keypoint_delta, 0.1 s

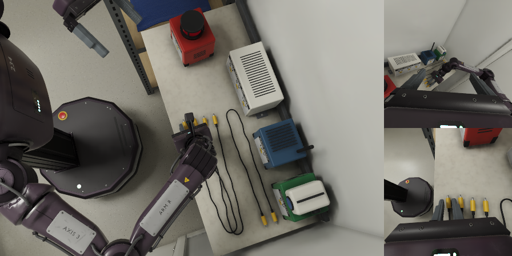R -18 1046 195, -21 82 53, 93 1 36, 19. L -147 623 310, 68 42 -60, -46 -39 -80, 110. Camera 1082, 0 98 18, 100 0 0

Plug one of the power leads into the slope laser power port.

R499514503500500500500499500 L500500500
